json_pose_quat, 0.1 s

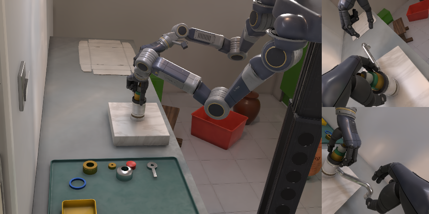R 548 -209 201, 27 21 -94, 74 57 34, 46, tips 15 17 124, 24 77 125, 7 77 125, -10 40 66, -21 39 60. L 535 -37 145, 0 1 -100, -34 94 1, 59, tips 15 -10 125, 24 -84 126, 7 -84 126, -10 -40 66, -21 -39 59. Base. Camera 375 1434 884, 4 -89 -46, -99 -11 11
{"right": {"position": [0.548, -0.209, 0.201], "rotation": [0.077, 0.434, 0.884, 0.156], "gripper": 0.046, "thumb": [0.015, 0.017, 0.124], "index": [0.024, 0.077, 0.125], "middle": [0.007, 0.077, 0.125], "ring": [-0.010, 0.040, 0.066], "little": [-0.021, 0.039, 0.060]}, "left": {"position": [0.535, -0.037, 0.145], "rotation": [0.002, -0.172, 0.985, 0.006], "gripper": 0.059, "thumb": [0.015, -0.010, 0.125], "index": [0.024, -0.084, 0.126], "middle": [0.007, -0.084, 0.126], "ring": [-0.010, -0.040, 0.066], "little": [-0.021, -0.039, 0.059]}, "base": [0.000, 0.000, 0.000]}

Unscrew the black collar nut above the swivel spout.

{"right": {"position": [0.548, -0.209, 0.200], "thumb": [0.015, 0.016, 0.124], "index": [0.023, 0.077, 0.125], "ring": [-0.010, 0.040, 0.067]}, "left": {"position": [0.535, -0.037, 0.146], "rotation": [0.000, 0.048, 0.999, 0.003], "gripper": 0.049, "thumb": [0.015, -0.017, 0.125], "index": [0.024, -0.079, 0.126], "middle": [0.007, -0.079, 0.125]}}
